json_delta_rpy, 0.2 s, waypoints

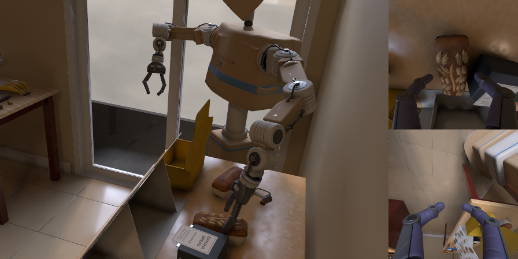R 337 -261 1049, 23 33 -91, -82 57 0, 35, tips 0 -26 146, 0 25 147. L 423 580 937, 25 -18 -95, 57 82 0, 83, tips 0 50 146, 0 -49 147. Base. Camera 957 1262 1628, -45 -79 -42, -88 46 8

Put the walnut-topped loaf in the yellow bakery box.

{"right": {"position": {"x": 0.1, "y": 0.0, "z": -0.1}, "thumb": {"thumb_x": 0.0, "thumb_y": -0.3, "thumb_z": 0.1}, "index": {"index_x": 0.0, "index_y": 0.4, "index_z": 0.1}}, "left": {"position": {"x": 4.7, "y": -3.2, "z": -14.9}, "rotation": {"roll": 0.1, "pitch": 0.0, "yaw": 0.1}, "thumb": {"thumb_x": 0.0, "thumb_y": 0.1, "thumb_z": 0.0}, "index": {"index_x": 0.0, "index_y": -0.4, "index_z": 0.0}}, "base": {"forward": 0.0, "left": 0.3, "turn_left": 0.0}}
